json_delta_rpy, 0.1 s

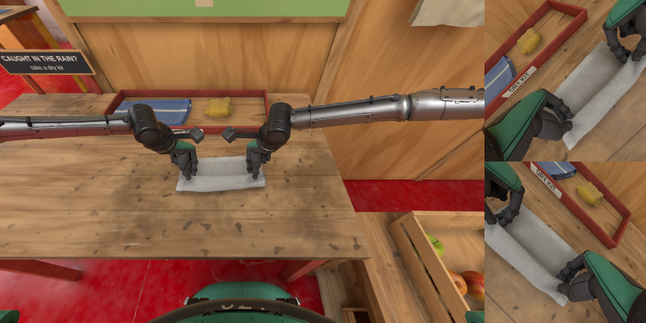R 446 -36 855, -34 1 -94, 92 21 -33, 3, tips 15 37 125, 25 54 126, 6 56 125, -10 41 61, -21 40 54. L 439 160 855, -35 -1 -94, -92 18 34, 0, tips 16 -40 124, 24 -55 125, 6 -55 125, -10 -41 60, -21 -40 55. Base. Head 0 46. Camera 120 0 1318, 62 0 -78, 0 -100 0

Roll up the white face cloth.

{"right": {"position": {"x": 0.9, "y": -0.3, "z": 0.9}, "grip": 0.09, "thumb": {"thumb_x": 0.2, "thumb_y": -6.6, "thumb_z": 0.8}, "index": {"index_x": 0.0, "index_y": 6.2, "index_z": 0.0}, "middle": {"middle_x": 0.4, "middle_y": 6.4, "middle_z": 1.1}}, "left": {"position": {"x": 1.4, "y": -0.5, "z": 0.9}, "grip": 0.11, "thumb": {"thumb_x": -0.1, "thumb_y": 7.2, "thumb_z": -0.2}, "index": {"index_x": 0.2, "index_y": -6.3, "index_z": 0.0}, "middle": {"middle_x": -0.3, "middle_y": -6.7, "middle_z": -0.2}}}
